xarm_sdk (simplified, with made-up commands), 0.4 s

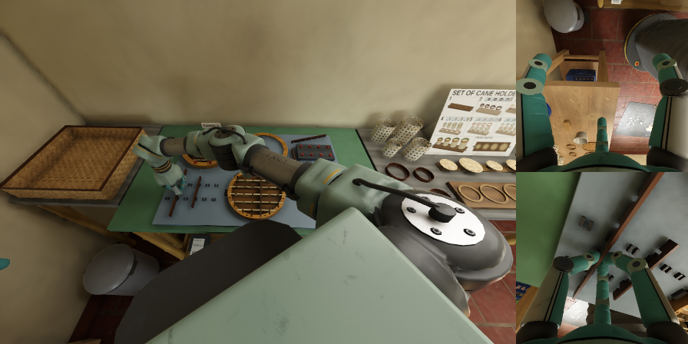R 578 58 30, 0 0 -100, -53 -85 0, 2, tips 0 -12 147, 6 5 146, -5 4 146. L 359 403 316, 0 0 -100, 0 -100 0, 142, tips 0 82 147, 71 -41 147, -71 -41 147. Base. Head -30 53. Camera 90 -34 645, 52 -31 -80, -51 -86 0
right.set_servo_cartesian([577.7, 57.6, 29.8, 180.0, 0.1, -31.9])
right.set_gripper_position(9)
right.move_thumb(0.0, -11.7, 147.2)
right.move_index(6.1, 4.6, 145.6)
right.move_middle(-5.5, 4.5, 146.3)
left.set_servo_cartesian([358.7, 402.5, 316.2, 179.9, 0.1, 0.0])
left.set_gripper_position(850)
left.move_thumb(0.0, 82.0, 146.6)
left.move_index(71.1, -41.1, 146.5)
left.move_middle(-71.1, -41.1, 146.5)
base.move(0.0, 0.0, 0.0)
head.move(-30.4, 52.6)

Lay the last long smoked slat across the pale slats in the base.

right.set_servo_cartesian([577.3, 57.1, 39.9, 180.0, 0.2, -32.0])
right.set_gripper_position(15)
right.move_thumb(0.0, 5.0, 138.4)
right.move_index(-9.9, -5.4, 134.6)
right.move_middle(10.1, -6.1, 133.9)
left.set_servo_cartesian([358.5, 402.6, 316.3, 180.0, 0.0, 0.0])
base.move(0.1, 0.0, 0.0)
